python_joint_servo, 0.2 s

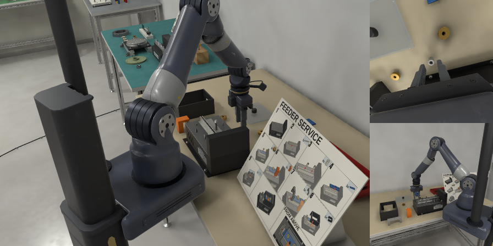R joints -11 51 85 0 44 34, 527 92 901, 0 0 -100, -39 -92 0, 31. Torso joints 582. Base. Camera -449 -792 1629, 54 69 -48, 75 -66 -10
arm.servo_j([-0.193, 0.892, 1.486, 0.000, 0.763, 0.595])
arm.gripper.move(0.031)
torso.move(0.582)
base.move(0.000, 0.000, 0.000)

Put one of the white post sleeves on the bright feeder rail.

arm.servo_j([-0.193, 0.927, 1.483, 0.000, 0.732, 0.595])
